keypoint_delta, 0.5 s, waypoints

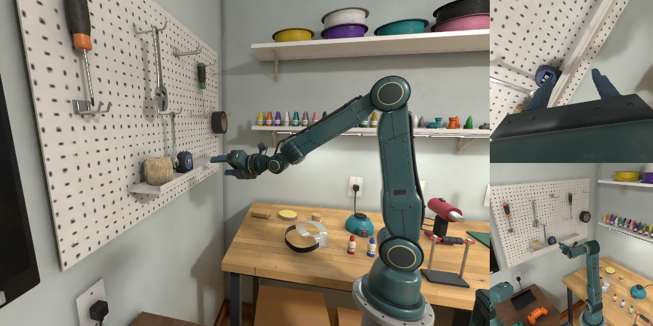R -81 166 769, -82 17 54, 51 65 57, 74. Camera 509, 0 20 98, 100 -1 0

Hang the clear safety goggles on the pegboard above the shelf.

R540524570543563578568586473
